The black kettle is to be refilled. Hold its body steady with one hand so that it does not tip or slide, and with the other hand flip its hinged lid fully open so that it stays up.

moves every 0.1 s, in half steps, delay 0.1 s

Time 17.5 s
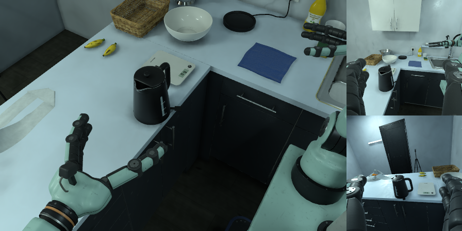C550 R608641451404507529530525592152t500408677i515590678m485590678e633579377 L474625345541507591591492460152t500592677i515409678m485409678e528592266

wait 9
R500500502 L500502502
R493504507498494498500t500504500i500497500m500497500 L502508513500498500500
R481508513495490495500t500507500i500493500m500493500 L506518525500494500500
R472514523492484490500t500510500i500490500m500490500 L509528540500492502500
R462518530490480488500t500510500i500490500m500490500 L512538549500490502500
R451522534490474486500t500509500i500490500m500490500 L512546559500488502500
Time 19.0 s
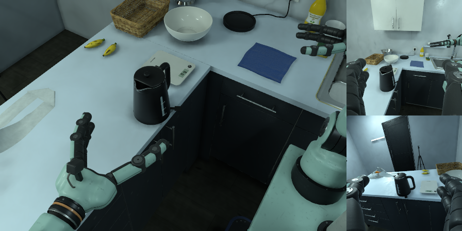C550 R604644454403513520522527594141t500417677i515581679m485581679e635579384 L475630351537507593593493463152t500592677i515409678m485409678e529591267

R442524539491472484500t500507499i500490499m500490499 L515552566500486502500
R434526539489470482500t500506499i500490499m500490499 L518556568498484502500
R429526536489470482500t500506500i500490500m500490500 L519560566498484502500
R423528535493470481500t500507500i500490500m500490500e509508565 L517560564500484502500
R415530534496472479500t500508500i500489500m500489500e509510565 L517562564500486502500
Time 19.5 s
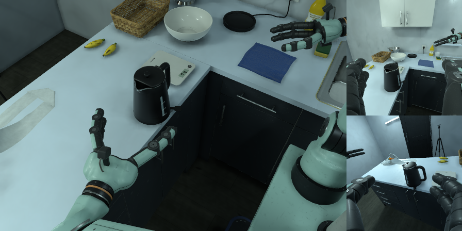C550 R589650462404526493503534594117t500428676i515567678m485567678e639579397 L479643366527508596596493474152t500592677i515409678m485409678e529591269

R407530532498474477500t500508500i500488500m500488500e513512565 L518562562498486502500
R402530527500476478500t500508500i500488500m500488500 L519562562498484502500
R400530523502478478500t500508500i500488498m500488498 L519564562500484502500
R397528518504480476500t500509500i500488493m500488493 L519564562500486502500
R394528514508484477500t500509500i500489488m500489488 L518564560498486502500
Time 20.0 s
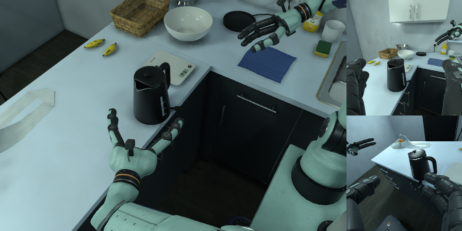C550 R565659469415543469486538591088t500439677i515550678m485550678e644584417 L483659383513508599599495487152t500592677i515409678m485409678e523592274

R395528510510486477500t500509500i500490485m500490485 L518566560498484502500
R397528506512490478500t500509497i500496493m500496493 L520566558500484502500
R396526504514492478500t500510492i500496494m500496494 L518566560500484502500
R393526497518496479500t500511487i500497497m500497497e474536567 L516566560500484500500
R394526491520498479500t500511485e466538565 L516566558498486502500
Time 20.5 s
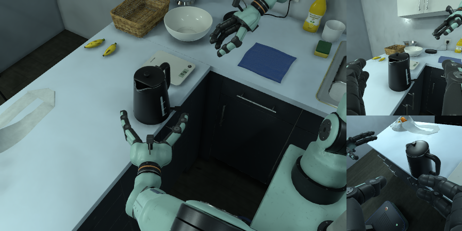C550 R538666472431562462481534592059t500454674i515536663m485536663e644593438 L488677399500508600600496500152t500592677i515409678m485409678e511598284

R400526489522500479500t500504492e459538560 L515564553498486502500
R407524488522502479500t500501496e447534549 L513560553500484502500
R409522486522506479500t500501498e437528538 L511560551500484502500
R410522482524508480500t500502500e426526528 L511558551500484502500
R412524478526510480500t500501501i500497499m500497499e417524520 L509558550500484500500
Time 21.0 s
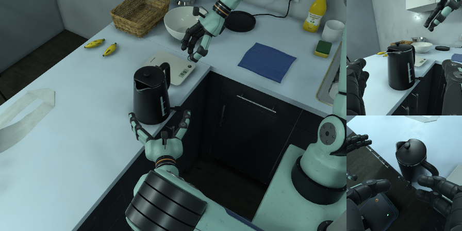C550 R513673470445579474485522597047t500463660i515533660m485533660e632603454 L492693414487509599599498514152t500592677i515409678m485409678e498610302

R415524477526512480500t500501500i500499500m500499500e408524512 L507560552500484500500
R419522476526512480500i500499500m500499500e402522503 L505560552500482502500
R425520477525512482500i500501500m500501500e403514487 L503556549500482502500
R435518478523512484500t500501499i500501500m500501500e409506474 L503548543498484502500
R445516480521512487500e420504472 L498538536498484502500
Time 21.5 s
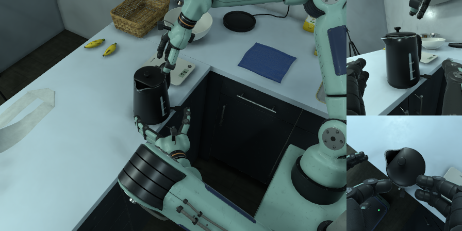C550 R491680464459591496496503600044t500465659i515532660m485532660e608610457 L493709428472508596596499528152t500592677i515409678m485409678e492625324

R454514484518510489500 L495532530500486502500
R465510490514506492500 L496524524500490500500
R477506492509504495500 L495516515500494500500
R489502494 L499506508500496500500
R498500500
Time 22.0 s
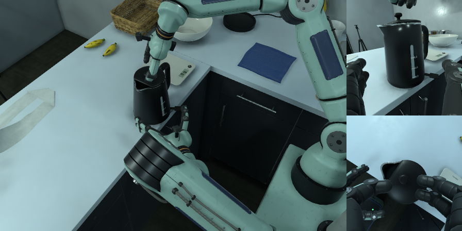C550 R480683461467594510503490599044t500466659i515532660m485532660e591611451 L492717435462509592593500538152t500592677i515409678m485409678e492633336

hold
hold
R496504501t500503500i500498500m500498500 L490498521
R489510502t500505500i500495500m500495500 L480498543
R487518504t500504499i500497499m500497499 L472500566
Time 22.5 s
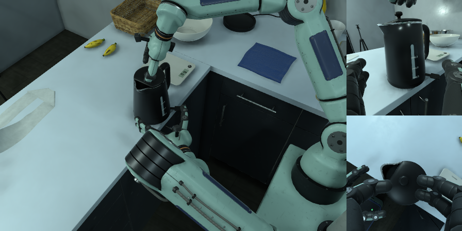C550 R479683461467594511503489599043t500466659i515532660m485532660e590612450 L491717437461508592592500539152t500592677i515409678m485409678e493634337

R489522504t500501500i500499500m500499500 L468500578
R491522503t500499500 L466498577e504520523
R494520501t500503499i500496499m500496499 L469498572e502520521
R496518501t500501500i500499500m500499500 L473500558e503518519
R500514500t500502500i500499500m500499500 L482500546
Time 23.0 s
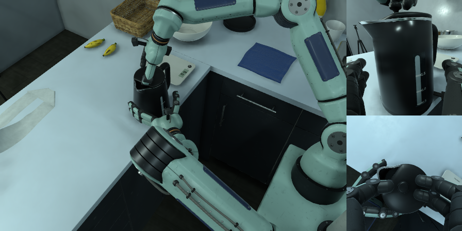C550 R476688462468594511503489599036t500470658i515529660m485529660e588614451 L483717456461508592592500539152t500592677i515409678m485409678e494638344

R500510500t500504498i500497499m500497499 L486500532
R500506500t500499500i500500501m500500501 L490498523
Rt500499501
hold
hold
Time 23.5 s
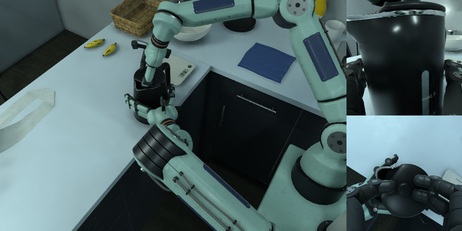C550 R476691462467594511503489599033t500471658i515527660m485527659e587615452 L480717464461509592592500539152t500592677i515409678m485409678e495641347

L500500500
Rt500502500i500498500m500499501 Lt500498500i500502500m500502500
R500502498t500505500i500495500m500496500 Lt500495500i500505500m500505500
Rt500505500m500495500 Lt500492500i500508500m500508500
R499504496500498500500t500504500i500495500m500495500 Lt500490500i500510500m500510500
Rt500503500i500495500m500495500 L500502498t500489500i500510500m500510500
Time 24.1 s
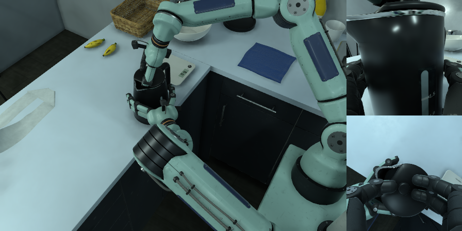C550 R476691462467594512503489599025t500476659i515523660m485524660e587615452 L480717464461509592592500539146t500585677i515417678m485417678e495641347

R499504496502496498500i500495500 Lt500491500i500510500m500510500
R499506496502494498500t500503500i500495500m500496501 Lt500493500i500510500m500510500
R499506496502494498500t500498500i500495500m500496501 Lt500506500i500511500m500499500
R501506496504494499500i500495500m500496501 Lt500500501i500501500m500503501
R501506494504494499500i500495500m500496501 Lt500487503i500506501m500510502
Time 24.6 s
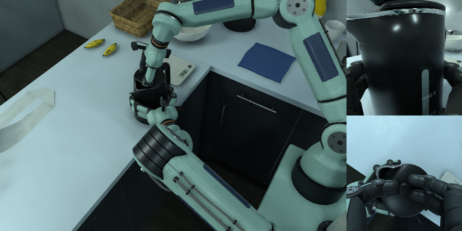C550 R476691461468594513499486599018t500477659i515516660m485520659e587615451 L479717464461509592592500539132t500581677i515429678m485424678e495641347

R499506494502494498500i500495500m500501501 Lt500476503i500515502m500519502
R499506494502496498500i500495500 Lt500475503i500520502m500521502
R499506494502496500500i500495500 Lt500474502i500523501m500524501
Rt500505499i500498499m500498500
Rt500510496i500495496m500494498
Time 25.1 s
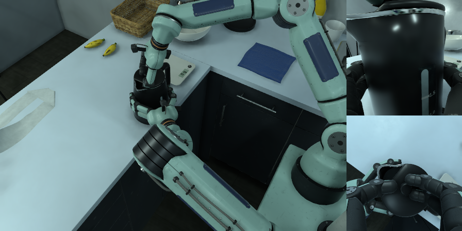C550 R476691461468594514494483598017t500475659i515510661m485520659e587614451 L480717464461509592592500539127t500577677i515429678m485426678e495641347

Rt500514493i500491493m500490496
Rt500512494i500490494m500489496
Rt500511494i500491495m500488496
Rt500511495i500493497m500487496
R501500496498500500500
R500494498493500503500m500486496 L500504498
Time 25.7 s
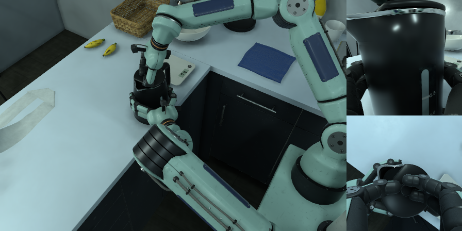C550 R476691461468594514494483598007t500483657i515506657m485519658e587614451 L480717464461509592592500539127t500577677i515430678m485426678e495641347

R502488500489500506500t500512494i500493497m500485495 L500506498
R504478503484500511500
R505468505479500515500t500514492i500493497m500484494
R508466510475500518500t500514492m500483492
R508468514470500519500i500495498m500484492
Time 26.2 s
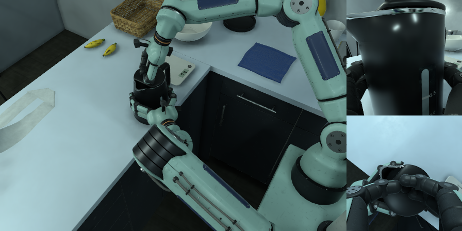C550 R477688461463593504495493600002t500484658i515500656m485518660e591615454 L480717464461508592592500539127t500578677i515430678m485426678e495641347

R505476515468500521500m500483492e549528547
R507478517468500521500t500512493e548534549
R507478517468500521500e545536546 L500506500498500500500
R507480519468500521500e543540546 L498506500
R507482519468500521500e541548546
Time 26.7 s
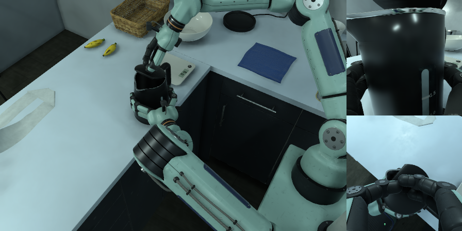C550 R479681464445581478494522597000t500485658i515498656m485518661e606623468 L480717464462509592592500538127t500578677i515430678m485426678e495641347

R508484522468500521500
R508486522468500521500
R508486522468500521500
R510488524468498521500
R510490524468498521500
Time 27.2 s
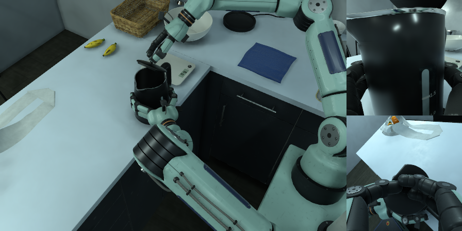C550 R482677468433563460488544589000t500485658i515498656m485518661e615634476 L480717464462509592592500538127t500578677i515430678m485427678e495641347

R510492524468500521500
R510494524468500521500
R512496524468500521500t500512493m500483490
R512498526468500521500e522590526
R512500526468500521500
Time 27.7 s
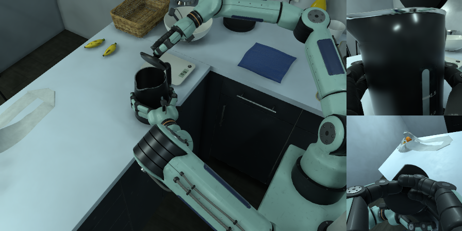C550 R485674474424536446478564573000t500485658i515498656m485518661e623652484 L480717464462509592592500538127t500578677i515430678m485427678e495641347

R510502524468500521500
R510504522470500519500
R508504522475500518500
R505504517479500513500
R504504513484500509500
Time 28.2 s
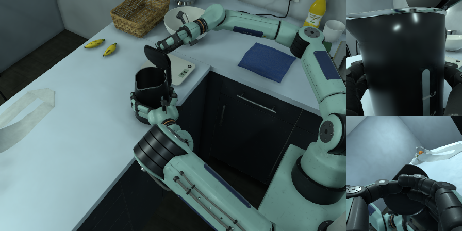C550 R489673479420507440466576555000t500485658i515498656m485518661e627674488 L480717464462509592592500539127t500578677i515430678m485427678e495641347

hold
R499502506
hold
hold
R497502504t500506497i500498499m500491496 L494506499t500486502i500510501m500511501
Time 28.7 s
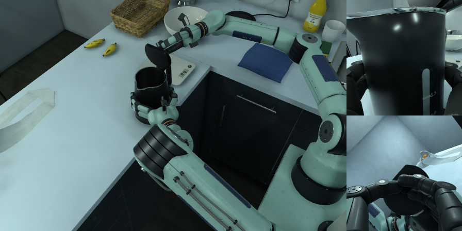C550 R490674480420500440462578549000t500485658i515498656m485518660e627679488 L480717464462509592592500538127t500579677i515430678m485427678e495641347

R498502502502500498500t500501500i500499500m500499500 Lt500501500i500500501m500500501
Rt500499500i500501500m500501500 L494504499i500499500m500499500
R496500501
Rt500500499i500502499m500501499 L499502494t500499501i500499500m500499500
R498500502t500500499i500502500m500501500 L502500486t500500501
